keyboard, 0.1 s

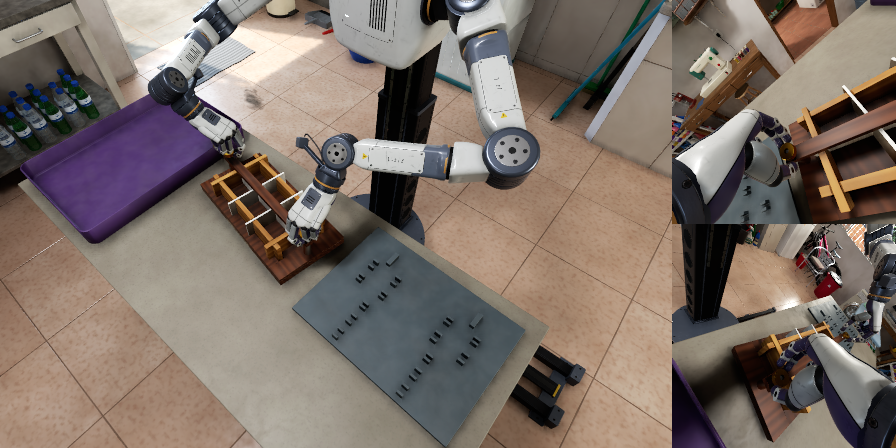R -303 791 840, 0 100 -1, 97 0 -26, 30, tips 15 25 124, 24 69 125, 6 70 125, -10 40 66, -21 39 60. L -78 790 563, -1 100 1, 68 0 73, 30, tips 15 -24 124, 24 -70 125, 6 -69 125, -10 -40 66, -21 -39 59. Base. Camera 905, -1 80 60, 100 1 0

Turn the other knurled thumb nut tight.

R> s1 q6 x8 index 0 -2 -1 middle 0 -2 -1 L> q6 x9 index 0 1 0 middle 0 1 0
